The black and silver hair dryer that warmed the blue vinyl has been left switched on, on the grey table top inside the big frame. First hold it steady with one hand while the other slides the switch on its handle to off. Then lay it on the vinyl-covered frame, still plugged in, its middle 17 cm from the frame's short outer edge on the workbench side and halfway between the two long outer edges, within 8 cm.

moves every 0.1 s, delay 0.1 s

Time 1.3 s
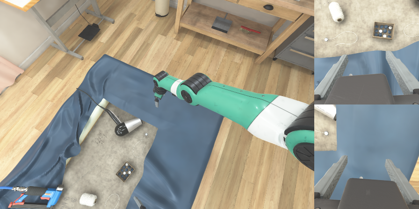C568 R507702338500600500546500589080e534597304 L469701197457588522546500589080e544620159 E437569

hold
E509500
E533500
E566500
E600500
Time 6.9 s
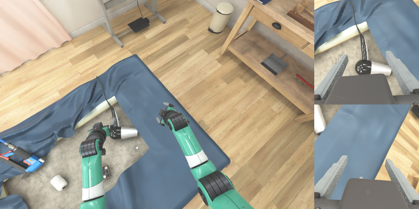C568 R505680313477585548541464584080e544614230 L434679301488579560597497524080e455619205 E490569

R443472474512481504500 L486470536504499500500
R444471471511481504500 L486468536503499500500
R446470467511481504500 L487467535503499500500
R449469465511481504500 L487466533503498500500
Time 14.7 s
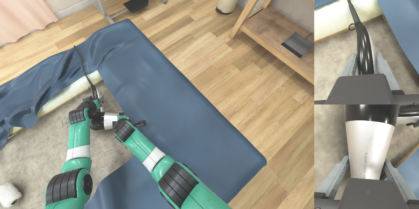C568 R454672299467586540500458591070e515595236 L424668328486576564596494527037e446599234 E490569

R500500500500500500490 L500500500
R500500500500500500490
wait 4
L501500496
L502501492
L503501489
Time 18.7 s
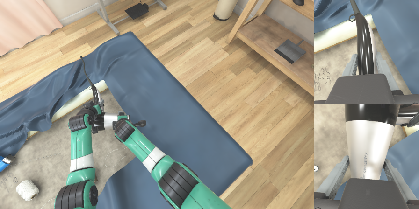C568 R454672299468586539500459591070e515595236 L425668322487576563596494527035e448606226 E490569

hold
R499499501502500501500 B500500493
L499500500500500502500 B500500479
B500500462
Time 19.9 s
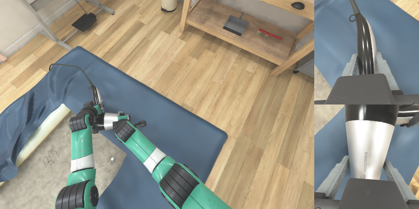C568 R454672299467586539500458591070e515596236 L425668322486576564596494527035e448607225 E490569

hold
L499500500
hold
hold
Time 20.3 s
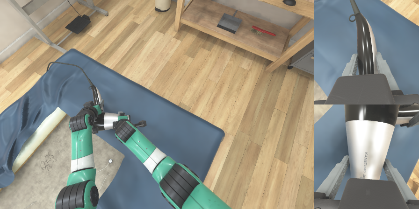C568 R454672298467586539500458591070e516596236 L425668322486576563596495527035e449607226 E490569

hold
R500499500
R502499501 L501500500
R506499502501498501500 L504500501500499502500
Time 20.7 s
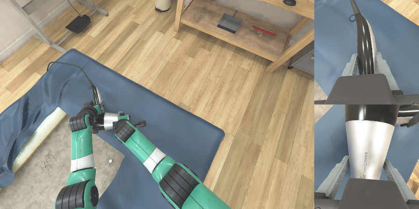C568 R454672298467586539500458591070e516596236 L425668322486576563596495527035e448607226 E490569

R512499505501496501500 L508500501500496502500
R520499508502493500500 L514499501500494502500
R527499511501491500500 L519500501500492501500
R531501512500490500500 L523503500499490501500
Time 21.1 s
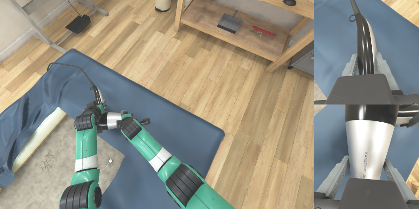C568 R459672300464586538495458591070e520600235 L429668322482576562594495533035e451607226 E490569

R533504512499489500500 L525507500497490501500
R532507512497489499500 L525511500496490500500
R531510511496489498500 L524514499495490499500
R528510511497490498500 L522514499495491499500
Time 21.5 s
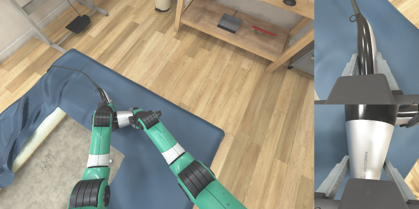C568 R470674304460587530482461590070e528604237 L437671322474578557589496546035e457606228 E490569

R524510509497492498500 L519512498496493499500
R516509506499494499500 L513510498497496499500
R509507503499497499500 L508507499498498500500
R504505502500499499500 L504505500
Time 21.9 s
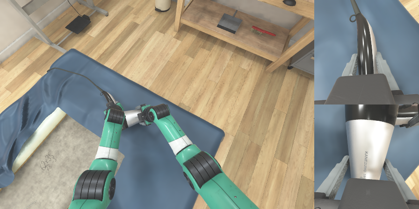C568 R478678307458588523473463589070e532601243 L443675321469580551584497555035e461601234 E490569

R502503501 L502503500
hold
hold
hold
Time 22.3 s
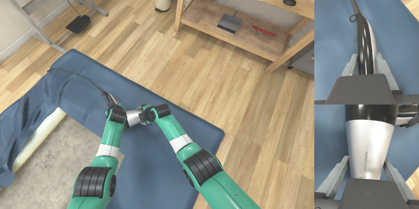C568 R478679307458588523472464589070e532599245 L443676321468580551583498555035e462598236 E490569

hold
R501499500501500501500
hold
hold
hold
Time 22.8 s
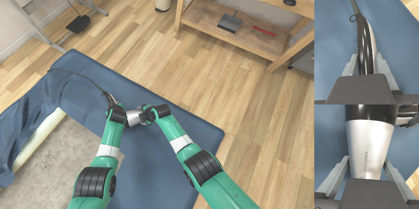C568 R479678307458588523473464589070e532600244 L444676321469580551583498555035e462599236 E490569

hold
R501499500 L500501500500501500500
hold
hold
hold
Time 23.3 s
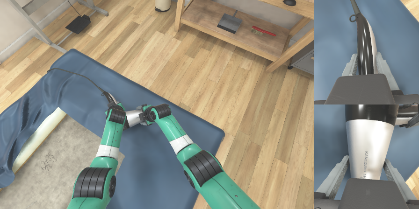C568 R479678307458588523473464589070e532600244 L444676321470580551584497555035e462599236 E490569

R500501501500500500510 L499500500500500499540
R500502501499500499500
R500503502
hold
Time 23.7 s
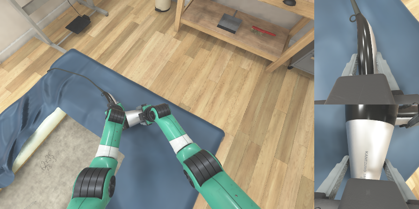C568 R478678307458588522472464589070e532599245 L443677321470581551583496555042e462599236 E490569

R500501499500500499500
hold
R500500499
hold
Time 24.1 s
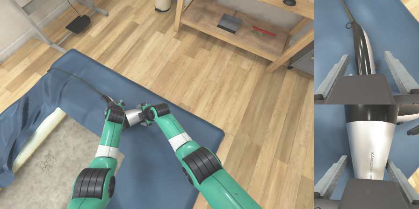C568 R478679307459589522472465589080e531598246 L443677321470581551584496555075e461599235 E490569

L501499499
R501499498
R501497498502501501500 L502497498
R502495498507503504500 L502495496
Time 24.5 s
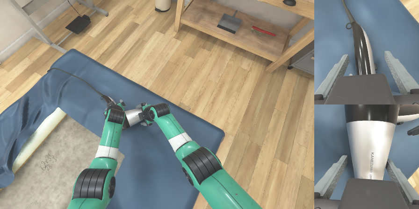C568 R479679307459589522472465589080e531598246 L444676321470581551584496555075e461600235 E490569

R504492498512504507500 L503492494501500500500
R508485496515505508500 L505487491505502500500
R511477495515505509500 L508481488510504500500
R512470494515504509500 L509474484514506500500
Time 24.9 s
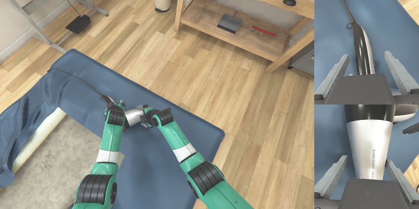C568 R480676306455583534478453586080e537609235 L445673320471580553584495554075e462605229 E490569

R514463493515504510500 L510467482517506500500
R514457494515504510500 L510460482518506501500
R513452494514504510500 L509455484518505501500
R510453496513503509500 L507455488516504502500
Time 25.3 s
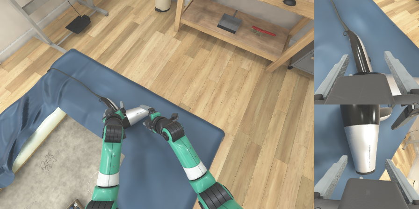C568 R484664304449570550488437577080e546618220 L448663314475569568587486546075e462617211 E490569

R506458498510503508500 L505460493513503502500
R503469499508502506500 L503470496509502502500
R502482500 L501483498506502501500
hold
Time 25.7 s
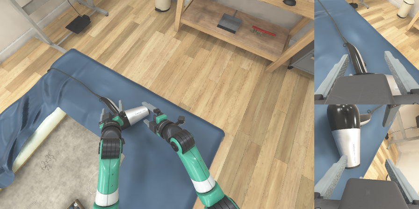C568 R487649302445558560497427568080e550621213 L450649310477556579590480540075e462621201 E490569

R500498501 L500499500501500500500
hold
hold
hold
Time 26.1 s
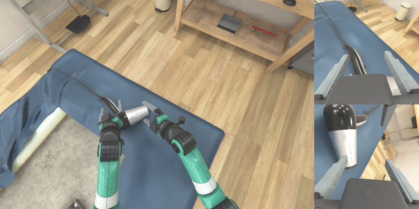C568 R487648303444556561498426567080e550622212 L450647310478554581590480539075e462621200 E490569

hold
hold
hold
hold
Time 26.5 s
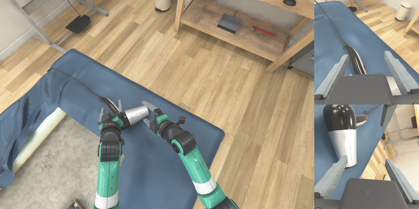C568 R487648303444556561498426567080e550621212 L450647310478554581590480539075e462621200 E490569

hold
hold
hold
hold
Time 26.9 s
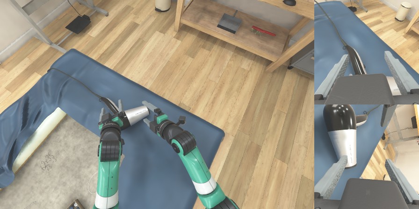C568 R487648303444556561498426567080e550621212 L450647310478554581590480539075e462621200 E490569

done
